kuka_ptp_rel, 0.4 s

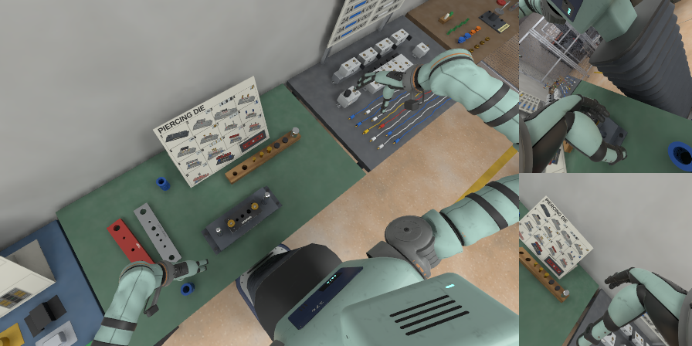R joints 43 127 -30 111 136 -67 33, 376 -439 1304, 0 0 -100, 100 0 0, 81, tips 13 -10 103, 20 89 104, 5 90 105. L joints 47 81 -59 119 137 -71 -53, 319 238 1018, -1 -1 -100, 30 95 -1, 52, tips 13 -7 104, 20 -71 105, 5 -71 105. Torso joints 357. Base. Camera 243 118 1844, 24 -28 -93, -61 -79 8

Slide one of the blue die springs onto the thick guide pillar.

R: PTP_REL {A1 -0.11, A2 -0.11, A3 0.15, A4 -0.02, A5 -0.10, A6 -0.05, A7 0.12}
L: PTP_REL {A1 -13.59, A2 5.43, A3 0.61, A4 -2.47, A5 -2.67, A6 9.36, A7 -13.62}
